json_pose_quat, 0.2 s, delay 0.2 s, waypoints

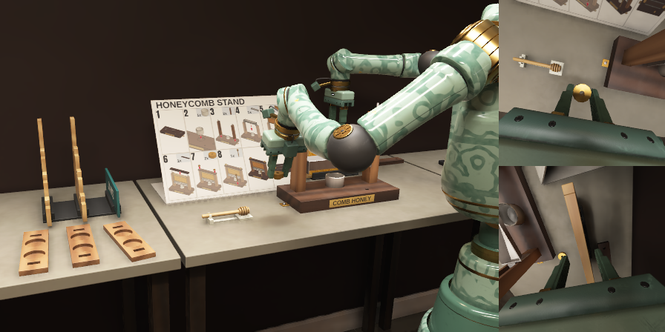R 576 -212 180, 0 0 -100, 87 -49 0, 48. L 506 246 133, 29 -17 -94, -51 -86 0, 31. Base. Camera -179 1292 509, 57 -77 -28, -80 -60 2
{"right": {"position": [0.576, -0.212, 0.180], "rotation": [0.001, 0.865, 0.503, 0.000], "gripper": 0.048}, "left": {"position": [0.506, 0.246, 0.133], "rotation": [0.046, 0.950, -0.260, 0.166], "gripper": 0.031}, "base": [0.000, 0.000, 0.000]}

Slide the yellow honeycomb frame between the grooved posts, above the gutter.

{"right": {"position": [0.577, -0.212, 0.131]}, "left": {"position": [0.506, 0.246, 0.134], "rotation": [0.042, 0.951, -0.258, 0.167], "gripper": 0.021}}
